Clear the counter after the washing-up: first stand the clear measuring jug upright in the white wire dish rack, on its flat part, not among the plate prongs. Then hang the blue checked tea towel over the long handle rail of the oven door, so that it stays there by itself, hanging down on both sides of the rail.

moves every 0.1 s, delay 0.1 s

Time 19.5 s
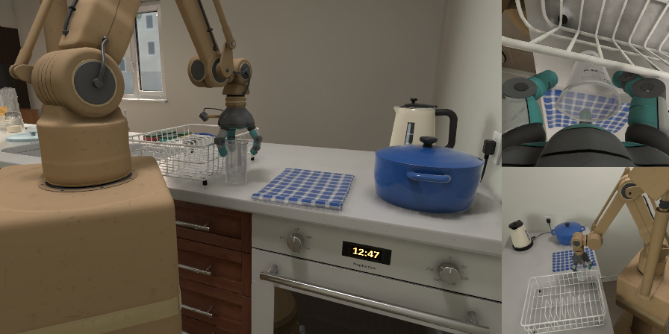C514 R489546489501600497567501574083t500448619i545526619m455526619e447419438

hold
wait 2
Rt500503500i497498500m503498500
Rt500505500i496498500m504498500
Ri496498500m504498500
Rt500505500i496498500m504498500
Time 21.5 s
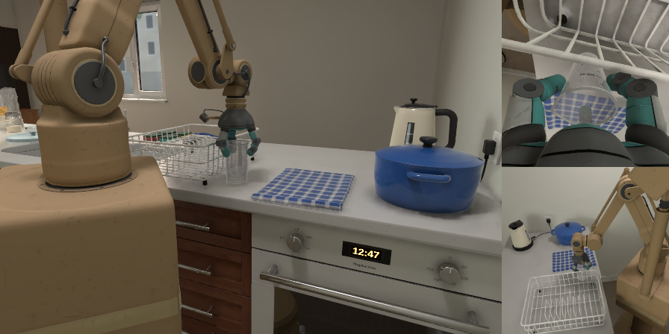C514 R489547489501600497567501574062t500460619i537521619m464521619e448419438

R501475499
R502462498
R502453498500499500500
R501448499500496500500
R499446500500494500500
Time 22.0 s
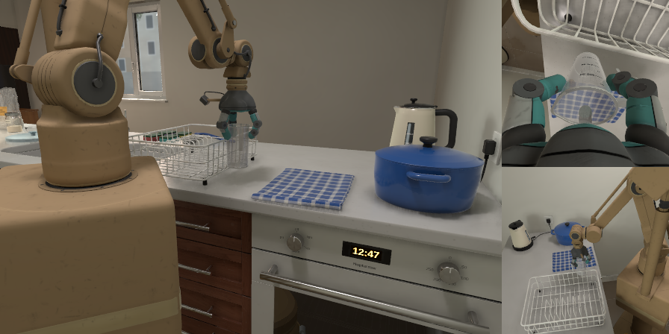C514 R490531489500600497567502574062t500460619i537521619m464521619e440413428

R494448506500493500500
R486454513500492500500
R474470524500492500500
R464486533501493500500
R460495538501493500500
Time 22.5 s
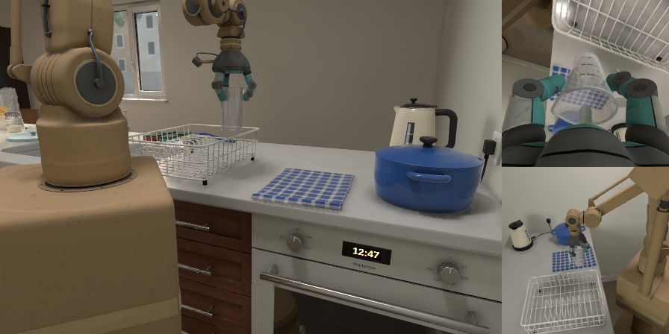C514 R484506494501600497557502582062t500460619i537521619m464521619e429409415

R460500538500492500500
R464507534500493500500
R470513529501495500500
R481517518
R491517508500499501500
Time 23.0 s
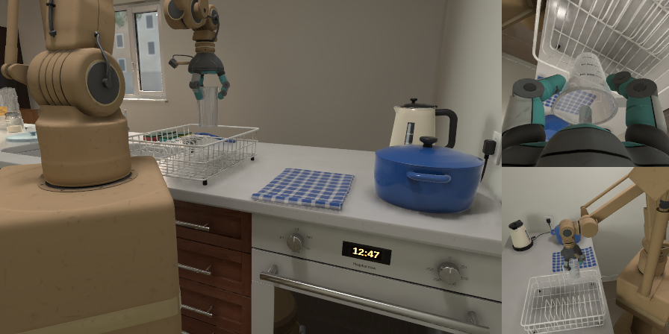C514 R464508513502600497546501589062t500460619i537521619m464521619e429411424

R497510502
hold
hold
hold
R500511499
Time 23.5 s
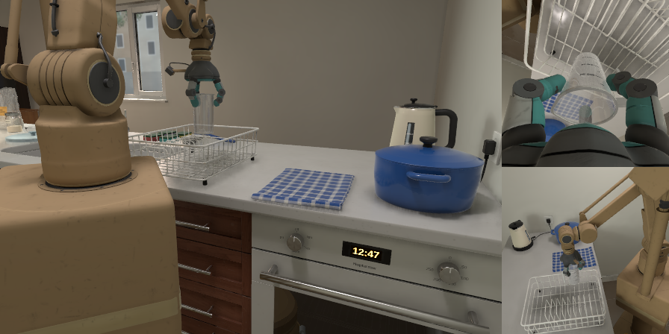C514 R462513515501600497545502589062t500460619i537521619m464521619e430412427

R499525497
R499537497
R499543497
R500541498
R500535499
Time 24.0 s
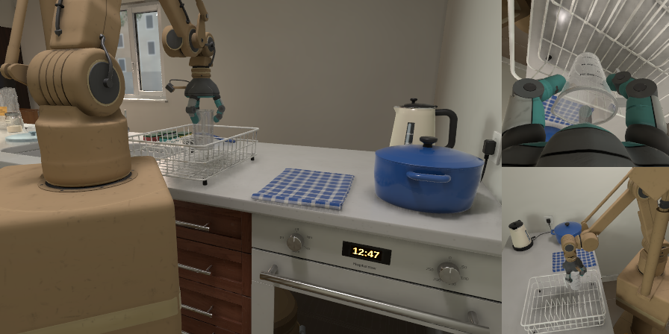C514 R461528514501600498545502589062t500460619i537521619m464521619e433414435

R500526499
R500517500
R500508500
hold
hold
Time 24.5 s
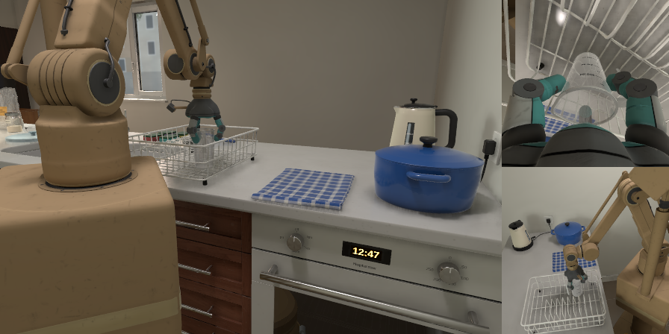C514 R461541514501600497545502589062t500459619i537521619m464521619e436419445

Rt500504499i493496498m506497498
Rt500501500i499500500m501500500
Rt500499500i501500500m499500500
hold
Rt500499500i501500500m499500500
Rt500499500
Rt500495500i504502500m496502500
Rt500489500i508505500m491505500
Rt500488500i510506500m489506500
Rt500488500i511506500m489506500
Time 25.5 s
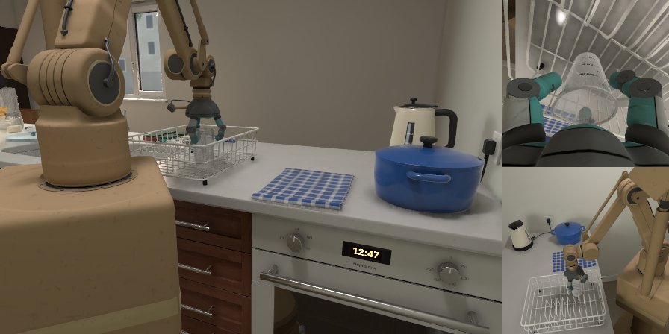C514 R461541514501600497545502589077t500451619i543525620m458524619e436419445

Rt500489500i511506500m489506500
Rt500491500m491505500
Rt500494500
hold
hold
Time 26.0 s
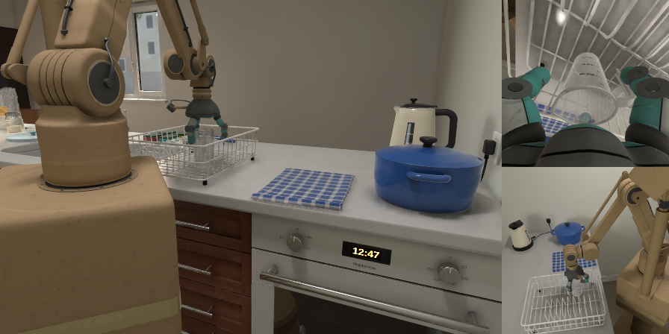C514 R461541514501600497545502589105t500437619i554531620m445532619e436419445

hold
R500494500
R500484500
R500473499
R501463499
R511464499
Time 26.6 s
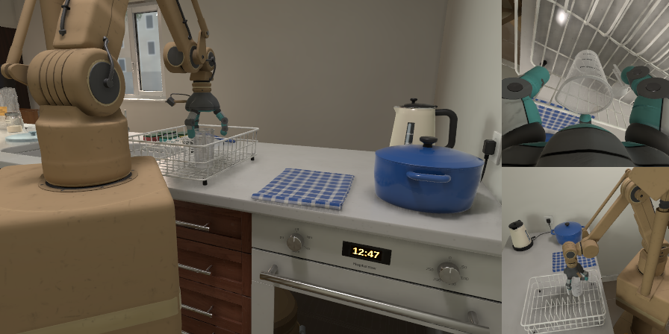C514 R461534514501600497545502589106t500437619i555532620m445532619e434416440

R529476500
R544490501500499500500
R551500501
R551505500500499500500
R551507500500499500500
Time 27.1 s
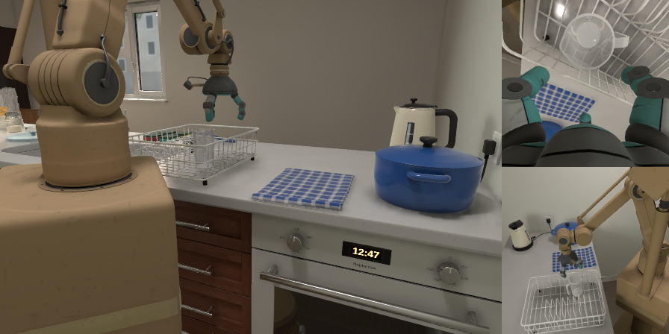C514 R478524514501600497544502590106t500437619i555532620m445532619e438415436

R551508500500499500500
R550510500499499500500
R549513500
R548516500500499500500
R548518500500499500500
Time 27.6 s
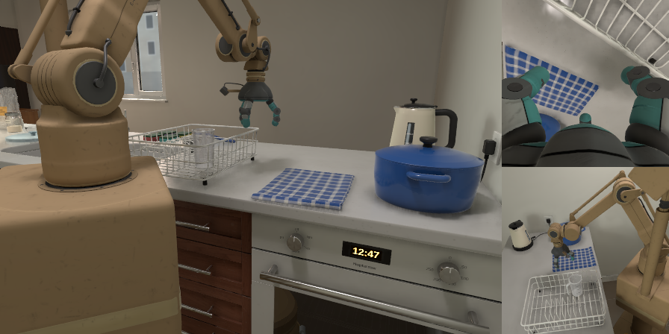C514 R506529514499600496543504590106t500437619i555532620m445532619e451423444

R547520500
R545522500499499500500
R544523500
R544524501500499500500
R544525501
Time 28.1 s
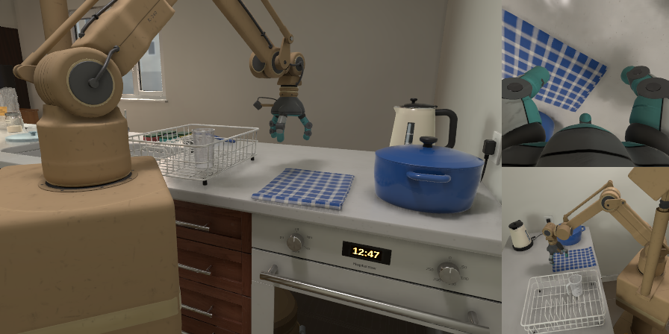C514 R534542515498600495541505591106t500437619i555532620m445532619e471440452

R541524500500499500500
R536521500
R529517500
R521512500500500500500
R512506500
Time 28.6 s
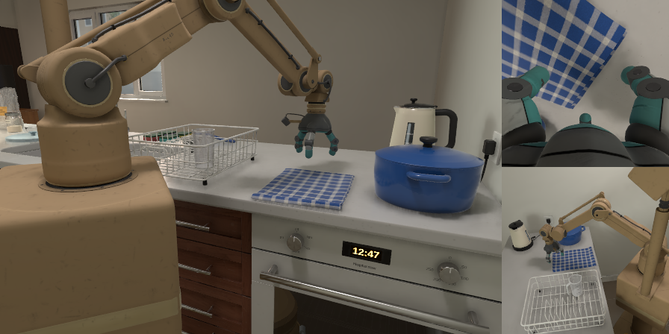C514 R552553515498600495540505592106t500437619i555532620m445532619e481453455

R505502500
hold
hold
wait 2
R499499499
hold
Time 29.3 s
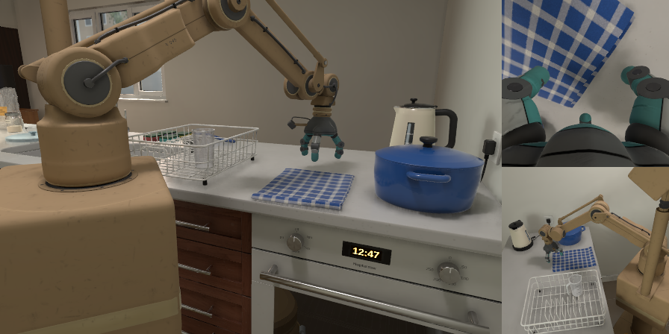C514 R556555515498600495540505592106t500437619i555532620m445532619e483456456

hold
hold
R499509501t500504500i497498500m504498500
R499519501t500505500i496498500m505497500
R499525501t500505500i496498500
R499525500500499500500t500505500i496497500m505497500
